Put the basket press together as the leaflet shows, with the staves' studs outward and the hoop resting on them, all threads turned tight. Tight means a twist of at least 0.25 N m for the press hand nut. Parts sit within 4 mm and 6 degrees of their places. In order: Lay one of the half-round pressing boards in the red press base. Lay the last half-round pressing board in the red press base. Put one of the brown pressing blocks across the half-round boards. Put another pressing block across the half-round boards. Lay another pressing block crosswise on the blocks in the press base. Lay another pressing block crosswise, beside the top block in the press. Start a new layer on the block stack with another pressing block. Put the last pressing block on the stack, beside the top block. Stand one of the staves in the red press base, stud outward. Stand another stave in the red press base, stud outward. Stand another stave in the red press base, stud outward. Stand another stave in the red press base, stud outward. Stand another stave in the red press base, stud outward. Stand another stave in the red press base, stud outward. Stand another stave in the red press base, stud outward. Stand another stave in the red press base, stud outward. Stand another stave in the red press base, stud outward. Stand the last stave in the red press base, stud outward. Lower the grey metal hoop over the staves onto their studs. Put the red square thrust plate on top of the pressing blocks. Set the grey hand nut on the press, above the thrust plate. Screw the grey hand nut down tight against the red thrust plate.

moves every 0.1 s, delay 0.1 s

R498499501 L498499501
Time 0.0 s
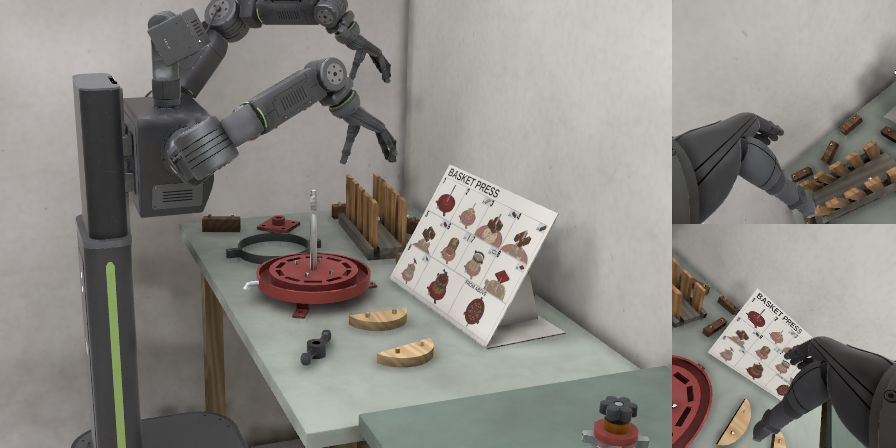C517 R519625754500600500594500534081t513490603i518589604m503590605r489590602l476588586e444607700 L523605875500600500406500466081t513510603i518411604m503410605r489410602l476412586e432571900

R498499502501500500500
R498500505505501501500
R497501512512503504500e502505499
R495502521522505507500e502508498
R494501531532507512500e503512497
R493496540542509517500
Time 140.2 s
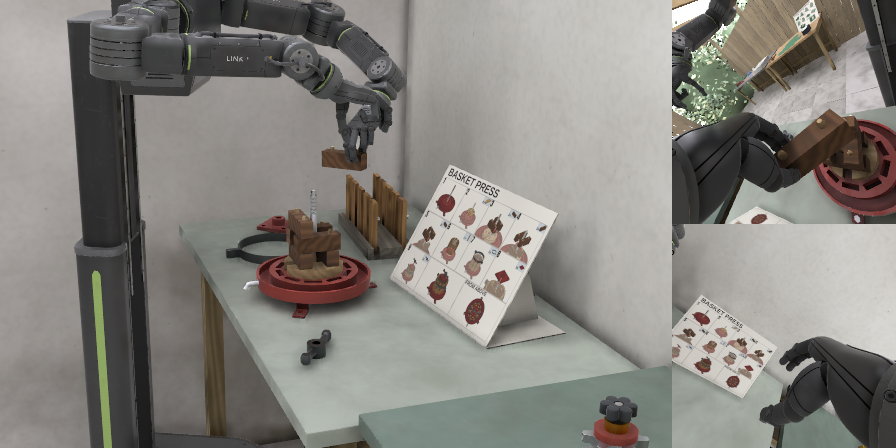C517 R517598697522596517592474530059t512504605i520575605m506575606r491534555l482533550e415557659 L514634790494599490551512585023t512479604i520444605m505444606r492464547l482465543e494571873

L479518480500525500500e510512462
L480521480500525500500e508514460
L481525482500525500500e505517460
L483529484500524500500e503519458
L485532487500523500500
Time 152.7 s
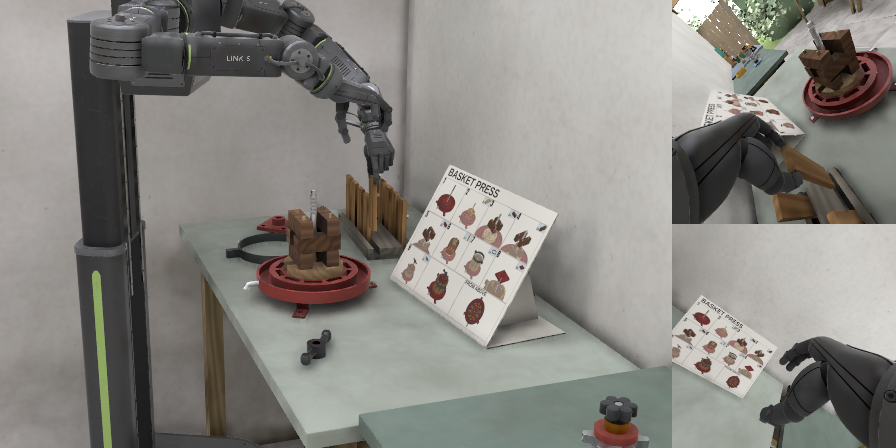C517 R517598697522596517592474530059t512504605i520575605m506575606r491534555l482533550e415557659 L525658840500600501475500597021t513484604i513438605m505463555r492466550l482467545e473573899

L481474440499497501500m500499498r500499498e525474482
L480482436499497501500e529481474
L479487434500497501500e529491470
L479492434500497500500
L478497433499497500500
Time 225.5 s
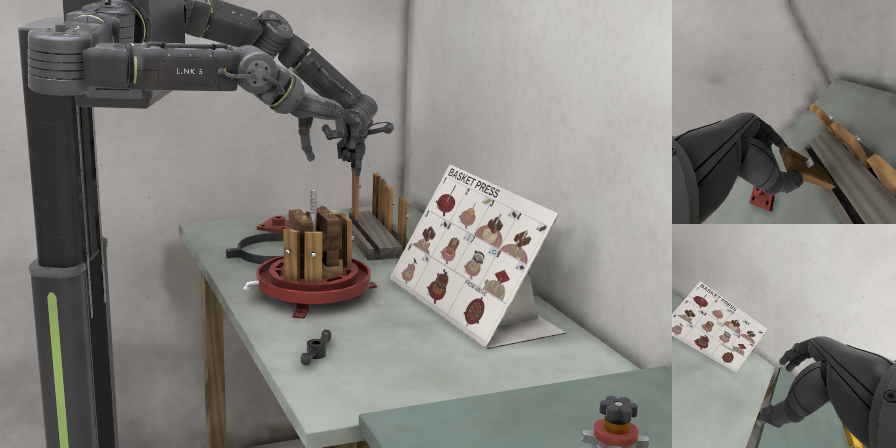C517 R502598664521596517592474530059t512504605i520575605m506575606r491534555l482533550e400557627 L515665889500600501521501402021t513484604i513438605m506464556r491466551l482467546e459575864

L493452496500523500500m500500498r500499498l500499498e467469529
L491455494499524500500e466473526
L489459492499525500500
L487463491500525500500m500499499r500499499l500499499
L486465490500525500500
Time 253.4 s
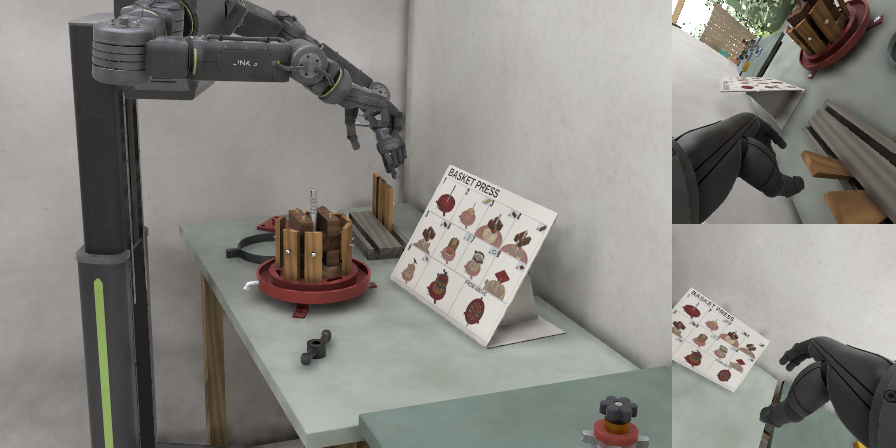C517 R521598685521596517592474530059t512504605i520575605m506575606r491534555l482533550e420557647 L538666879520598505477500597028t512488604i512433605m506463562r492466556l482467550e467580891

hold
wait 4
L499499499
hold
L499499499
hold
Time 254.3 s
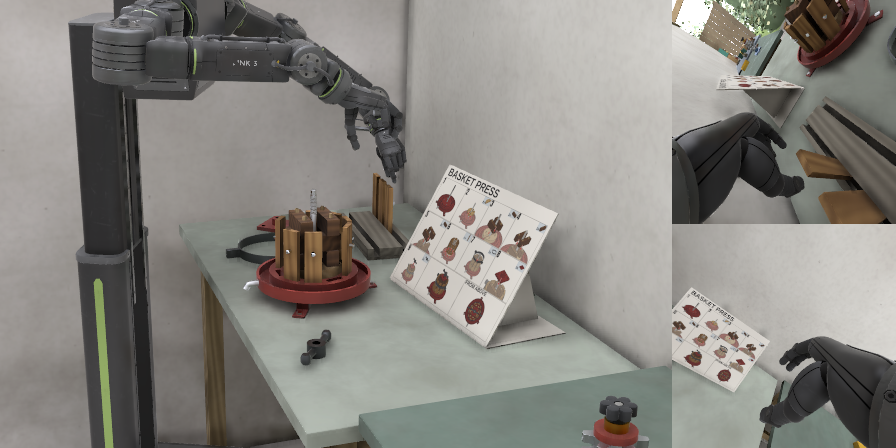C517 R521598685522596517592474530059t512504605i520575605m506575606r491534555l482533550e420557647 L538668878520598505476500597028t512488604i512433605m506463562r492466556l482467550e468581891

hold
L499504500t500502500i500498500
L498509500e500511495
L498514499e501517493
L498517500e501520491
L499516500t501500500e502518490
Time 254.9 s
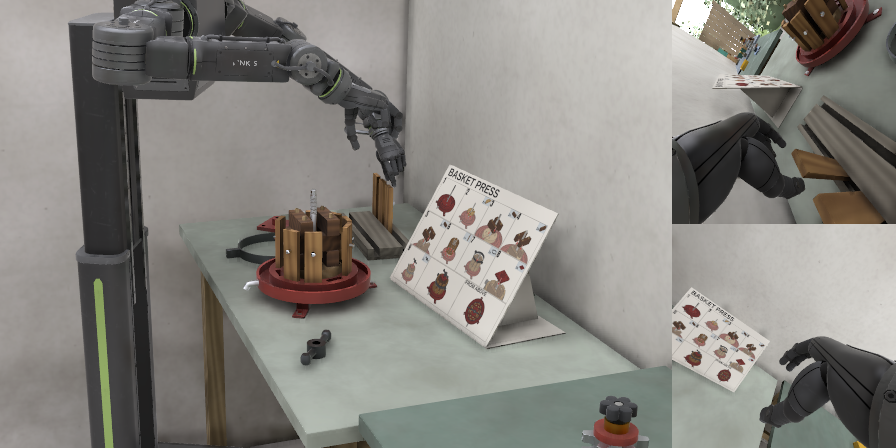C517 R521598685521596517592474530059t512504605i520575605m506575606r491534555l482533550e420557647 L538671878520598505476500597030t512490604i512432605m506463562r492466556l482467550e468583889

L499513500
L499508500
L498504500500500500500
hold
hold
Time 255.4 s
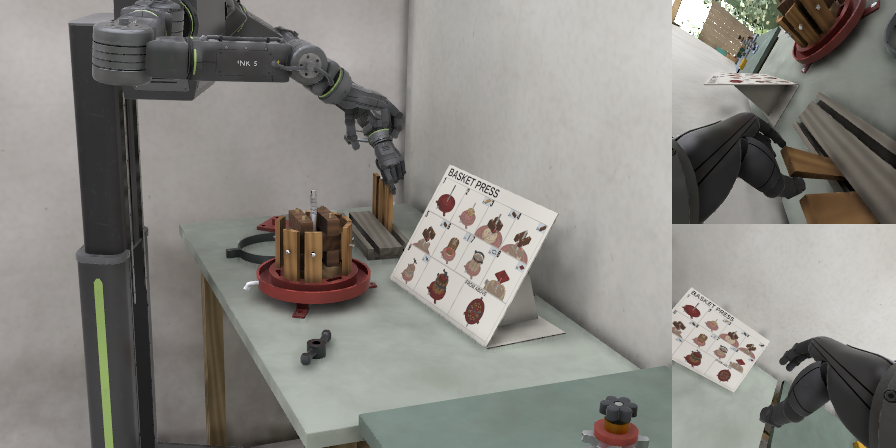C517 R521598685522596517592474530059t512504605i520575605m506575606r491534555l482533550e419557647 L538676878520598505476500597030t513490604i512432605m506463562r492466556l482467550e468589887

hold
Lt500497500i501503500
Lt500495500i501505500
Lt500495500i500505500
Lt500496500i500505500
Lt500496500i500505500
Lt500499500i500502500
Lt500494499i500505499m500500499r500500499l501500499
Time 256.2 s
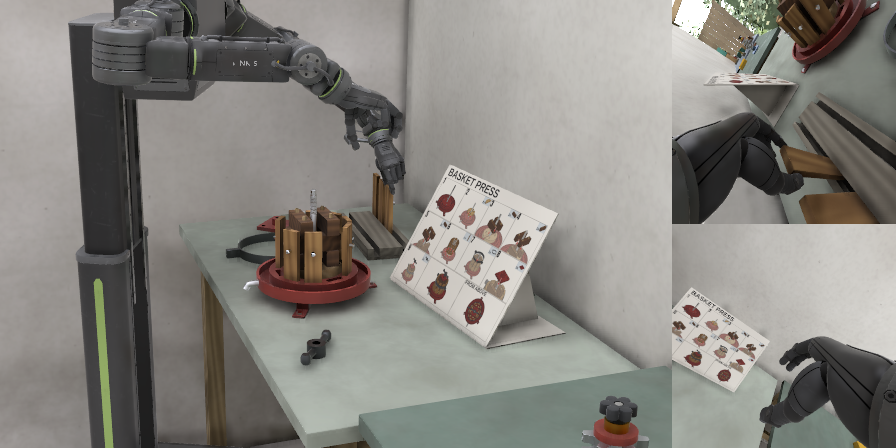C517 R521598685522596517592474530059t512504605i520575605m506575606r491534555l482533550e420557647 L537676878520598505476500597023t513486605i513438606m506463562r492466556l482467550e468589887

Lt501489498i501510498m500500497r500500497l501500498
L499498500t500488498i501511498
L499494500t500487498i501513498m500500497l501500498
L499487500m500500497r500500498l501500498
L499476500t501487498i502513497r500500498
L499465499m500500497r500500498l500500498
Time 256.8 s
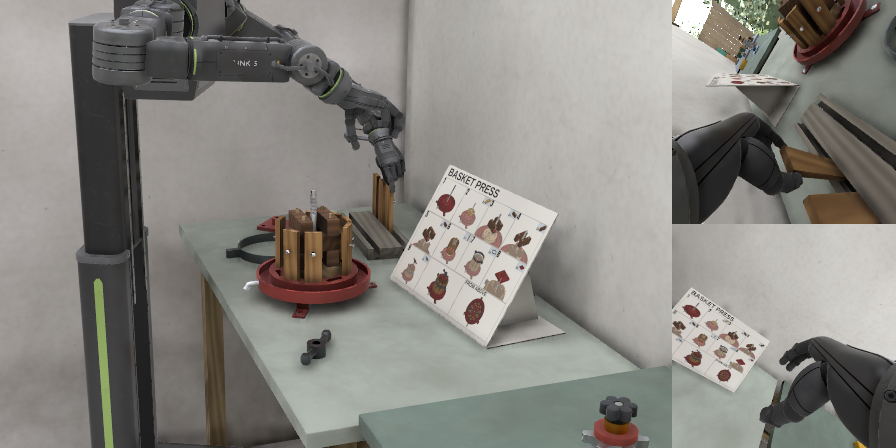C517 R521598685521596517592474530059t512504605i520575605m506575606r491534555l482533550e419557647 L538674878520598505476500597021t512484604i512438606m506463558r492466552l483467547e468588887

L501455494500503500500
L502450485499506500500m500500498r500500498l500500498
L505450472499509500500m500500498r500500498
L507454458499511500500
L508461447500512500500
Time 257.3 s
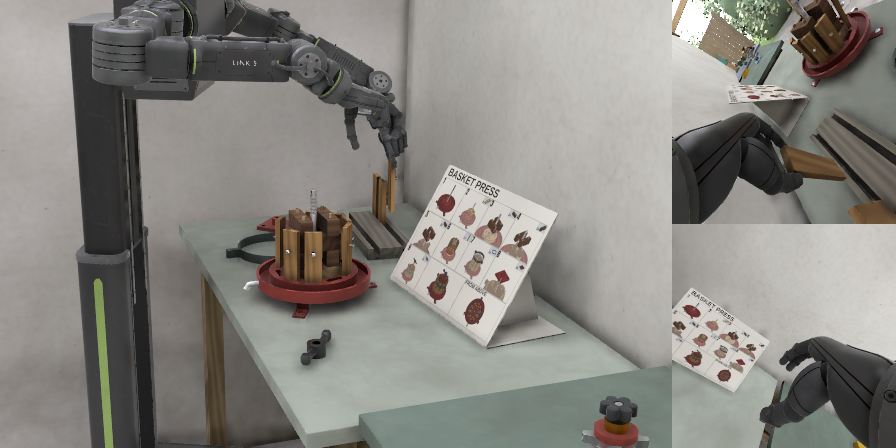C517 R521598685522596517592474530059t512504605i520575605m506575606r491534555l482533550e420557647 L539656873521598503483500599021t512484605i513439605m506463554r492466549l482467545e464578894

L507468441500514500500m500499499r500499499l500499499e515489494
L505474437500515500500
L503478435500515500500
L500481434499516500500
L498484433499517500500i501512498r499499499l500499499
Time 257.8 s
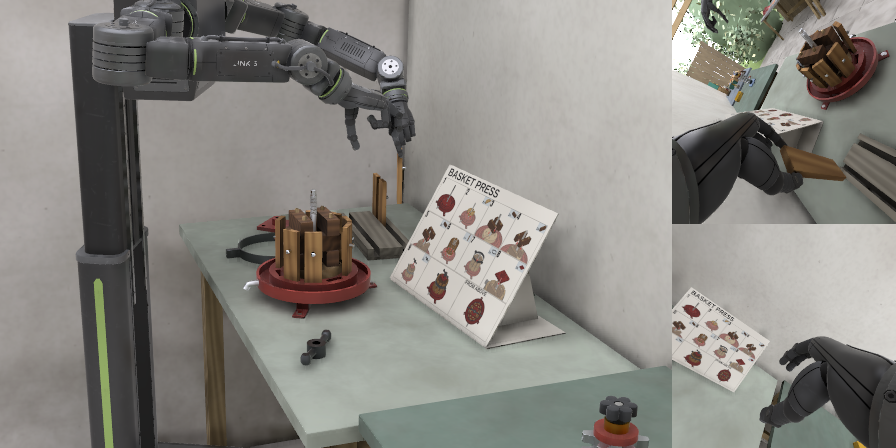C517 R521598685521596517592474530059t512504605i520575605m506575606r491534555l482533550e420557647 L542644848521598500503500600021t512484605i513439605m506462553r492465548l482466544e470573892

L496486433499517500500
L494488433500518500500e528503475
L491490433500518500500e528502473
L488492433500518500500e529502470
L485495433499518500500e527505468
